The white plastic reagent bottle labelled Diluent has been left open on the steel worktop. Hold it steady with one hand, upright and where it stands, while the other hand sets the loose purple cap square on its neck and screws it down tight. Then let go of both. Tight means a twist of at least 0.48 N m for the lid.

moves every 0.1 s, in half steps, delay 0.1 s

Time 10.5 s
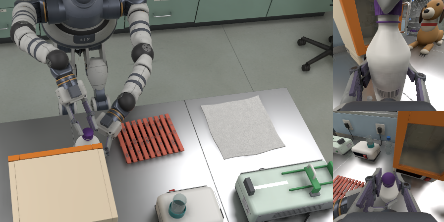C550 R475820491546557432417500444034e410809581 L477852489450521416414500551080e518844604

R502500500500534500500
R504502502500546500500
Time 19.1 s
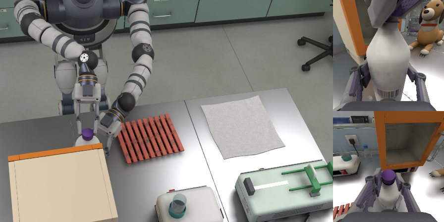C550 R476823493505544410400500495034e419803587 L477852489450520416414500551080e518844604

R504502500500522500500
hold
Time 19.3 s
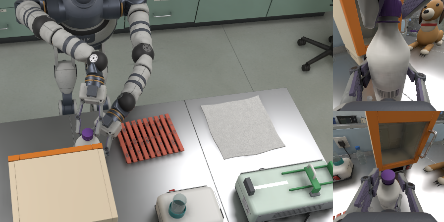C550 R477823493493544411400500508048e431808589 L477852489450520416414500551080e518844604

hold
R500500500
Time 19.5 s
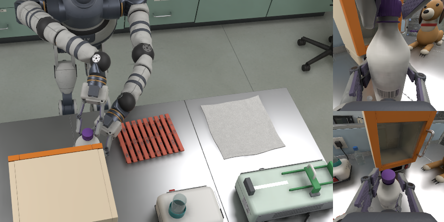C550 R477824493492544411400500509048e432809589 L477852489450520416414500551080e518844604

hold
hold
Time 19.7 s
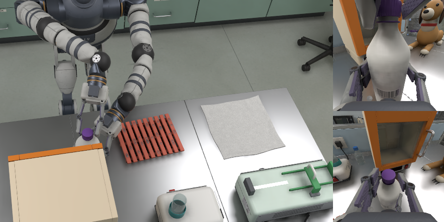C550 R477824493492544411400500509048e432808589 L477852489450520416414500551080e518844604

hold
R498500498500474500500
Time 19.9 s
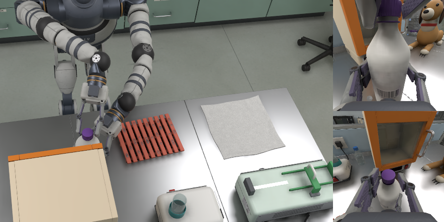C550 R477824493492544411400500508048e432808589 L477852489450520416414500551080e518844604

R494502497500448500500e376458475
R486502498502422498500
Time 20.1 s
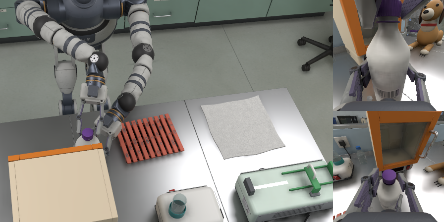C550 R476824492505544410400499494048e422804587 L477852489450520416414500551080e518844604

R490502501502412498500
R492498501500426498500
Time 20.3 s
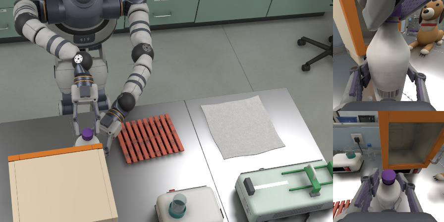C550 R475824492529545416406500467048e407803584 L477852489450520416414500551080e518844604

R494496499498450498500
R498498500500468498500
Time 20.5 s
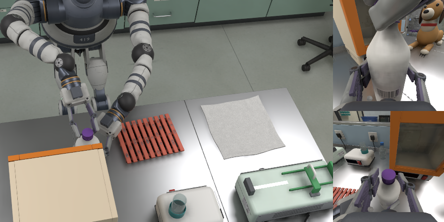C550 R475824492544544422413500450048e400805583 L476852489450521416414500551080e518844604

R498500498500474500500
R498500498500474500500
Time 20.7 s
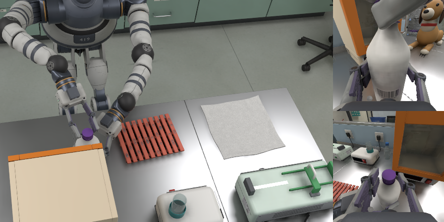C550 R475824492551544426418500443048e397808581 L477852489450521416414500551080e518844604

R496500498500476500500
R496500498500476500500
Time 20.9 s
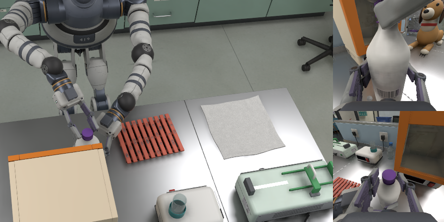C550 R474824492557544431423500436048e396810580 L476852489450521416414500551080e518844604

R496500498500474500500
R496500496500464500500
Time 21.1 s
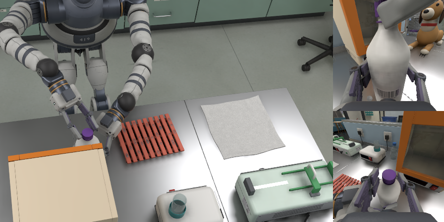C550 R474823492562544436428500430048e395813579 L477852489450521416414500551080e518844604

R497500494500454500460
R498502496498462498460
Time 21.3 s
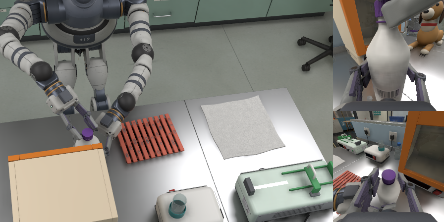C550 R474823491571545445439500421048e398817577 L477852489450521416414500551080e518844604

R500502498498480498460
R502502500498494500500
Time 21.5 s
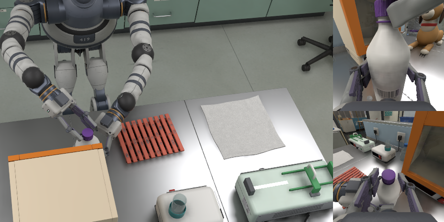C550 R474824491576544451446501416048e401819577 L477852489450521416414500551080e518844604

hold
R500500500500500500460
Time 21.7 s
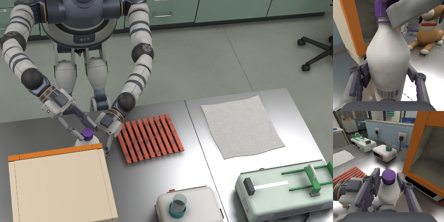C550 R474824491576544452446500416035e402819577 L477852489450520416414500551080e518844604

R500500500500500500490
R500500500500500500490
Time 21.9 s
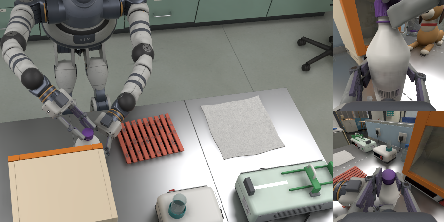C550 R474824491576544452446500416035e402819577 L477852489450520416414500551080e518844604

R500500500500502500490
R500500500500514502500
